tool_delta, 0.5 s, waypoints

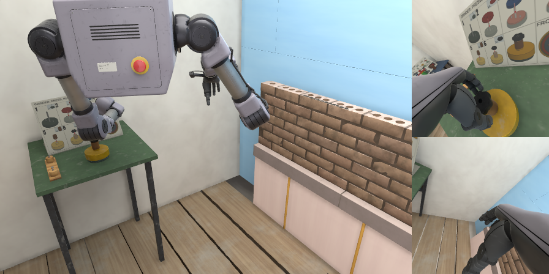R -6 448 1335, 1 100 4, -2 -4 100, 96, tips 15 -12 123, 26 105 124, 5 106 125, -16 106 122, -40 102 103. L -596 640 1347, 1 100 0, 99 -1 -16, 57, tips 15 -11 124, 24 -82 125, 5 -82 125, -11 -40 66, -27 -37 59. Base. Camera 1607, -2 44 90, 100 4 0

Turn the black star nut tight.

R501500500500500500500 L500497499501500382499t500500500i500500500r500499500l500500500 B500500500
